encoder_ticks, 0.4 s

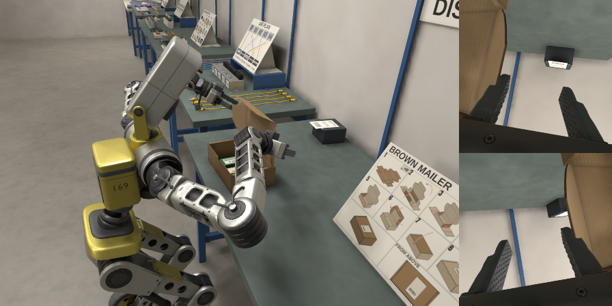R joints 133 74 -106 138 -109 56 53, 435 -188 197, 81 32 -49, -38 92 -2, 60. L joints 114 81 -90 128 -96 49 25, 463 228 198, 77 -42 -48, 50 87 3, 60. Torso joints 230. Base. Camera -143 -995 724, 38 79 -48, 90 -43 1
3558,2890,842,3618,805,2682,2648,60,3347,2965,1026,3500,959,2611,2330,60,230,0,0,2048

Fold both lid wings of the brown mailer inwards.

3522,2887,843,3503,1120,2541,2209,61,3296,2913,1056,3368,1299,2607,1901,61,231,0,0,2048
